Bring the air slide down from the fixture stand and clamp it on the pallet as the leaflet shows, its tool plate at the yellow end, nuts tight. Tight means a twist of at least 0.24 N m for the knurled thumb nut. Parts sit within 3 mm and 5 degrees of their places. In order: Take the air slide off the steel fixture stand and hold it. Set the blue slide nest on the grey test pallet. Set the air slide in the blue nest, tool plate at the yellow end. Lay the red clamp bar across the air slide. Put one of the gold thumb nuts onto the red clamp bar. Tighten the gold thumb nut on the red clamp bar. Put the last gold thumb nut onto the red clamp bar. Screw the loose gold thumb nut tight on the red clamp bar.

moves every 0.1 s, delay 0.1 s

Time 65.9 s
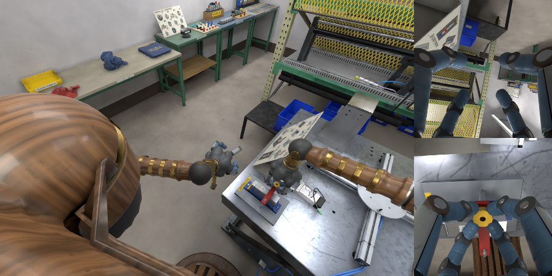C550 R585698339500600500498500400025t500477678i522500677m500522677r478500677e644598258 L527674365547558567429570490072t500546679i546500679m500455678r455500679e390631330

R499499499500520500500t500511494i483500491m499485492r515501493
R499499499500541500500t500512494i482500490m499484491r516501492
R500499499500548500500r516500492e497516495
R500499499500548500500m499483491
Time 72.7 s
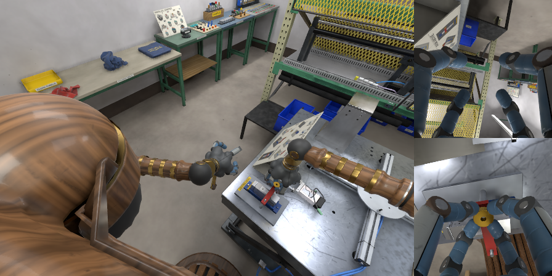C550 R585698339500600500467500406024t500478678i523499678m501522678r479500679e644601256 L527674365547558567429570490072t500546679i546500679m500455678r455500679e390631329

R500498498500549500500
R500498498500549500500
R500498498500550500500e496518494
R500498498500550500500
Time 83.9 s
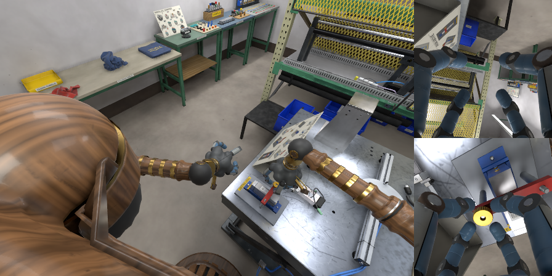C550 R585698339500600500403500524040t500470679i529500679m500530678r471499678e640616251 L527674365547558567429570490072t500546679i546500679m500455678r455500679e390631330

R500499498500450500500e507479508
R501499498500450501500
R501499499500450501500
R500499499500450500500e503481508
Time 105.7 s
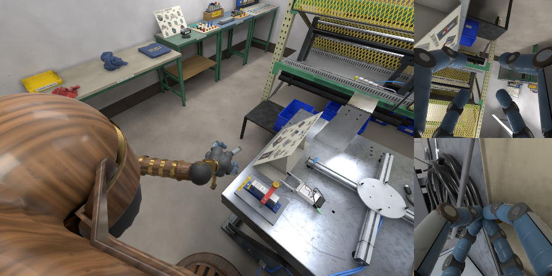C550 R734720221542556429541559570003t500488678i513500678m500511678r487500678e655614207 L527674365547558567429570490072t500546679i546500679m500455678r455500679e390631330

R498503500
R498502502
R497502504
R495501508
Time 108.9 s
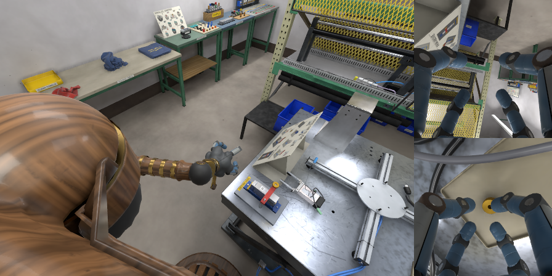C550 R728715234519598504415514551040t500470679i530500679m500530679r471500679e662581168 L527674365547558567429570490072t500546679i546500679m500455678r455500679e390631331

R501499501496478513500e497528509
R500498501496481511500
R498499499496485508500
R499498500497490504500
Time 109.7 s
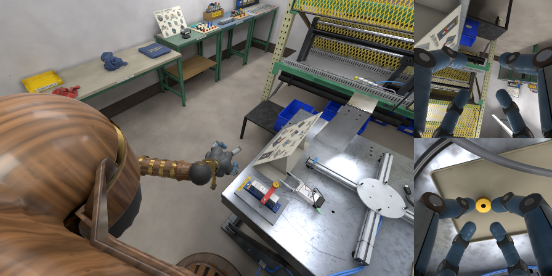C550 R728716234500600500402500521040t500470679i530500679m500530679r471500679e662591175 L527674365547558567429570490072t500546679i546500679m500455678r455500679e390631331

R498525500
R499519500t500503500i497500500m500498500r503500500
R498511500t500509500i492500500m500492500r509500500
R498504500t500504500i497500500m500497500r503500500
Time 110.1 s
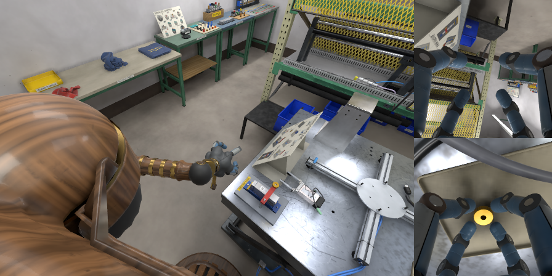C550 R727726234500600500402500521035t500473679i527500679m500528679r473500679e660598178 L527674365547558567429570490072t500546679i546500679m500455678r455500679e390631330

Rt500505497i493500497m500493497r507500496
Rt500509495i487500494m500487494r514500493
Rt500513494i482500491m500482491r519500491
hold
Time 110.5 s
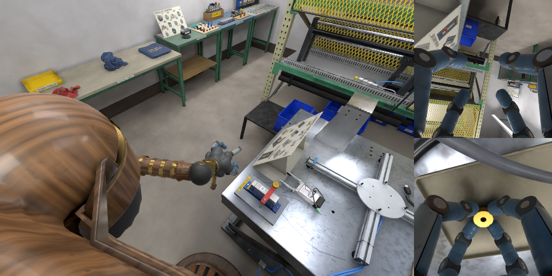C550 R728726234500600500402500521025t500478678i523500678m500523677r478500678e660598178 L527674365547558567429570490072t500546679i546500679m500455678r455500679e390631331

hold
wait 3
R499498499
hold
hold
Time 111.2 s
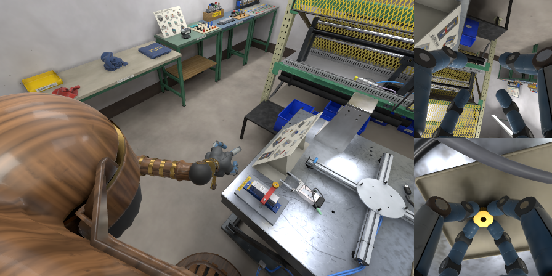C550 R728726234500600500402500521024t500478678i523500678m500523677r478500678e660598178 L527674365547558567429570490072t500546679i546500679m500455678r455500679e390631331

hold
R497484500
R494470502
R484463508500497500500e505471488
R469463516500493501500e505468489
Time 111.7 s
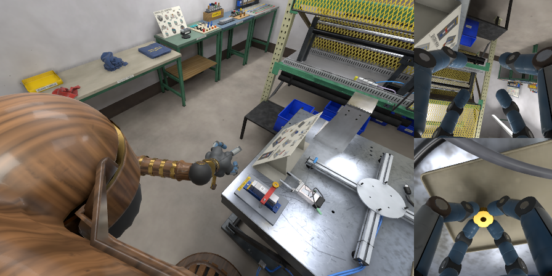C550 R726718235501600500402501521024t500478678i523500678m500522677r478500678e661590173 L527674365547558567429570490072t500546679i546500679m500455678r455500679e390631330

R456466523500487501500e504469491
R449472526500481501500e503474495
R445478529500476501500e503479501
R444481529500473501500e503484505
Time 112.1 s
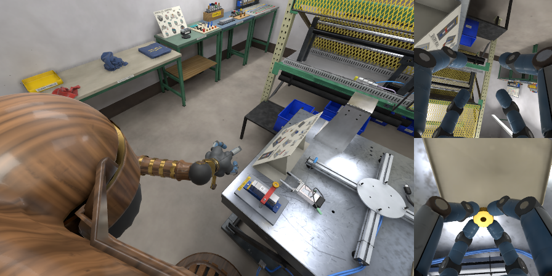C550 R707705245501600500400501498024t500478678i523500678m500522677r479500678e663577169 L527674365547558567429570490072t500546679i546500679m500455678r455500679e390631331

R443484530500472501500e504487511
R442486530500473501500e505487516
R442488530500473501500e505490519
R442488530500472501500e505492523
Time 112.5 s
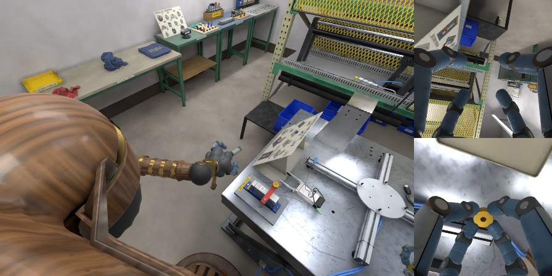C550 R683698259501600500409501458024t500478678i523500678m500522677r479500678e664570174 L527673365547558567429570490072t500546679i546500679m500455678r455500679e390631331

R442488530500472501500e505494527
R442490530500473501500e505495531
R443491530500473501500e505496535
R443492530500473501500e504497539
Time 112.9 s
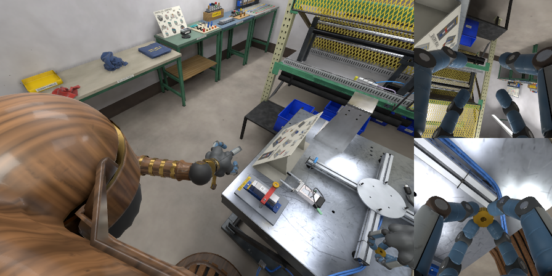C550 R658694272501600500435500424024t500478678i522500678m500522677r479500678e666566187 L527673365547558567429570490072t500546679i546500679m500455678r455500679e390632331

R443491530500473501500
R442492530500473500500
R442493529500472500500
R442493529500472501500e495501553
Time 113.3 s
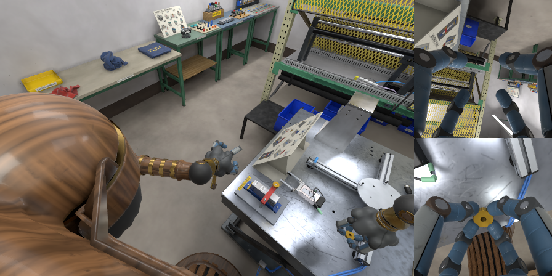C550 R633690285501600500471500404024t500478678i522500678m500522677r479500678e667566205 L527673365547558567429570490072t500546679i546500679m500455678r455500679e390631331

R443493530500473501500e493499554
R443493530500473501500
R443494529500473501500
R443495529501473501500t500511494m500485492r517501490
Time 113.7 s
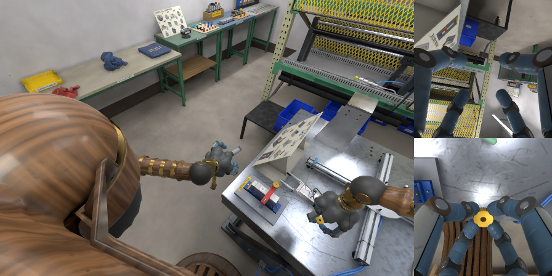C550 R609689299500600499513499401024t500478678i522500678m500522677r478500678e663567229 L527674365547558567429570490072t500546679i546500679m500455678r455500679e390631330

R443496529501475500500e478503558
R443497529500477500500
R445498529500482500500
R449501526501488501500
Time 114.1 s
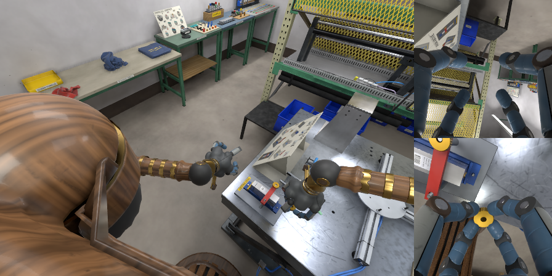C550 R584688312500600499548499412024t500479678i523500678m500523677r479500678e652570254 L527674365547558567429570490072t500546679i546500679m500455678r455500679e390632330

R459505520501494501500e476510536
R470508514e480511527
R485512508501499500500
R495515502
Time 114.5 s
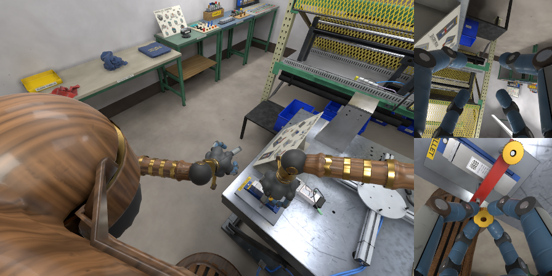C550 R568690320500600499555499417024t500479678i523500678m500523677r479500678e644574266 L527674365547558567429570490072t500546679i546500679m500455678r455500679e391631330

R500510498
hold
hold
R500499499
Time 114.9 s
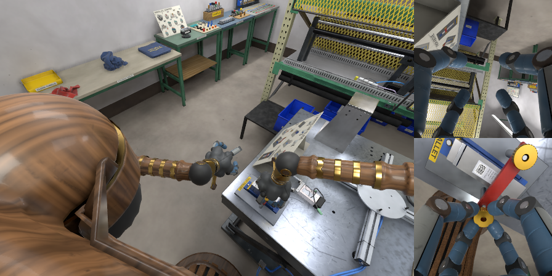C550 R567694321500600500556500417024t500479678i523500678m500523677r479500678e643576267 L527674365547558567429570490072t500546679i546500679m500455678r455500679e390631330

hold
hold
R501500498
R502500497
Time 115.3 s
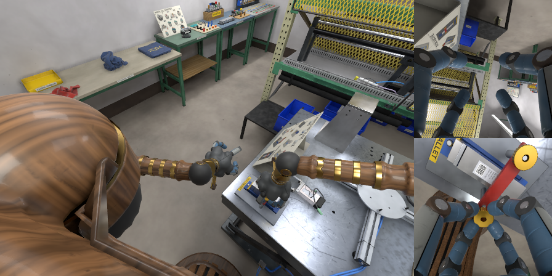C550 R567694321500600500556500417024t500479678i523500678m500523677r479500678e643576266 L527674365547558567429570490072t500546679i546500679m500455678r455500679e391631330

hold
hold
hold
R500500499
R500501500i484500492m500485493r517499491
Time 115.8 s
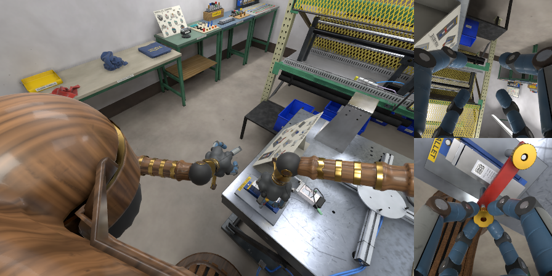C550 R568694321500600500556500417024t500479678i523500678m500523677r479500678e643577266 L527674365547558567429570490072t500546679i546500679m500455678r455500679e391631330

R499502500
R499503499
R500504498
R501505498
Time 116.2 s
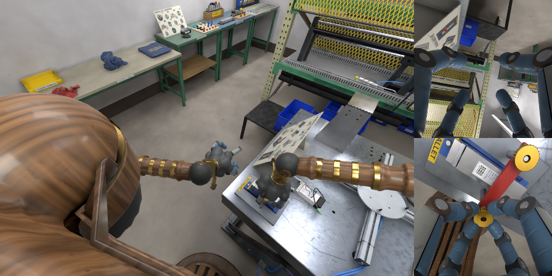C550 R567696321500600500556500417024t500479678i523500678m500523678r479500678e643578267 L527674365547558567429570490072t500546679i546500679m500455678r455500679e391631330

R500505499
R500505499
R500505498
R500505498
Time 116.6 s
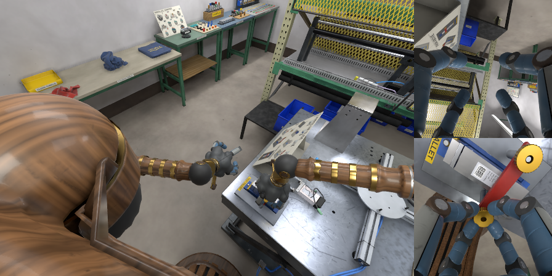C550 R568698321500600500556500417024t500479678i523500678m501523678r479500678e642579267 L527674365547558567429570490072t500546679i546500679m500455678r455500679e391631330

R500505499
R500499499
hold
hold
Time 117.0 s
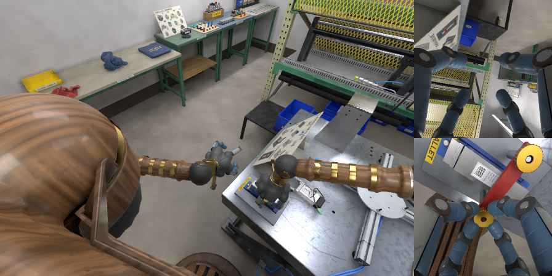C550 R568698321500600500556500417024t500479678i523501678m501523678r479500678e643580267 L527674365547558567429570490072t500546679i546500679m500455678r455500679e391631330

hold
Rt501510495m499484492
hold
R500500499500502500500t501511494i482500491m499482491r518500490
R500499499500519500500t501512493i481500490m499481490r519500489
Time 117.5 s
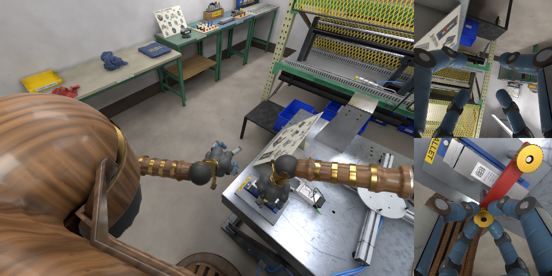C550 R568698321500600500555500416024t500479678i523500678m500523678r479500678e642580267 L527674365547558567429570490072t500546679i546500679m500455678r455500679e391631330

R501499498500539500500t501512493
R501499498500548500500t501512493e504519490
R501499498500550500500
R501499498501550500500e502518491
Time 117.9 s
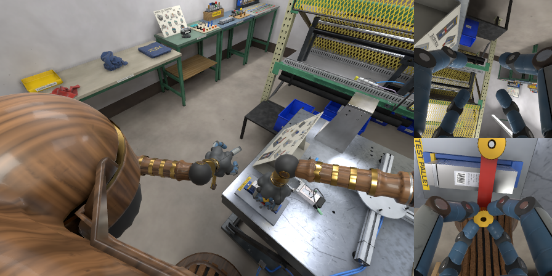C550 R568698321500600499492499400024t500479678i522500678m500522678r479500678e644587262 L527674365547558567429570490072t500546679i546500679m500455678r455500679e391631330

R500499498501550500500
R500499498500549500500
R500499498500549500500
R500499498500550500500e499522490
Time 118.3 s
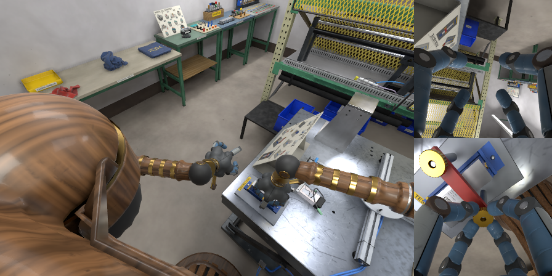C550 R568698321500600500426500433024t500478678i522500678m500522678r479500678e645597257 L527674365547558567429570490072t500546679i546500679m500455678r455500679e390631330

R500499498500550500500
R500499498500549500500
R500499499500549500500
R500499498500550500500e495524490
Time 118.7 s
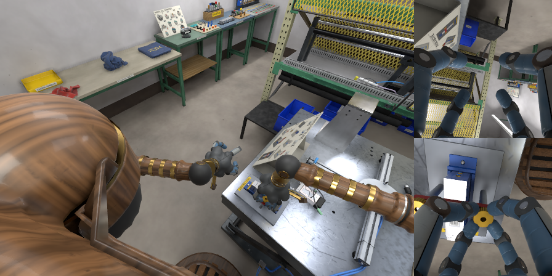C550 R568698321500600500400500502024t500479678i522500678m500522678r479500678e644608252 L527674365547558567429570490072t500546679i546500679m500455678r455500679e390631330

R500499498500551500500
R499499499500552500500
R500499499500552500500
R500499499500552500500e489527489
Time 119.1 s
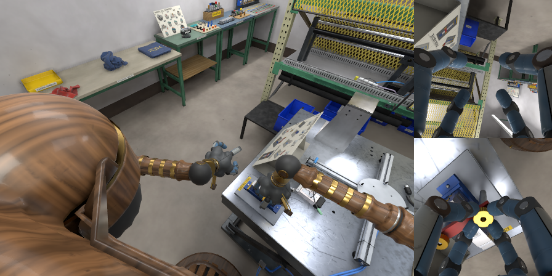C550 R568698321499600500431500572024t500479678i522500678m500522678r479500678e641620246 L527674365547558567429570490072t500546679i546500679m500455678r455500679e390631330

R499499499500552499500
R499499499500552499500
R500499499500552500500e483530487
R500499499500552500500
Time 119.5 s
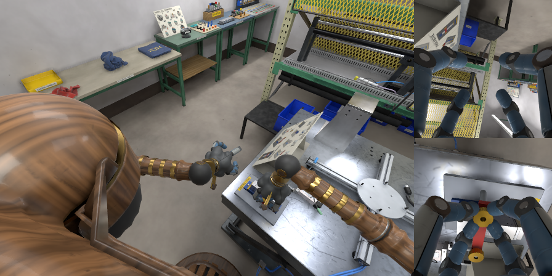C550 R568698321500600500503500600024t500478678i522500678m500522678r479500678e634633241 L527674365547558567429570490072t500546679i546500679m500455678r455500679e390631330

R500499499501552500500e479529488
R500499499501552499500
R500499499500552499500e475529490
R500499499500552500500
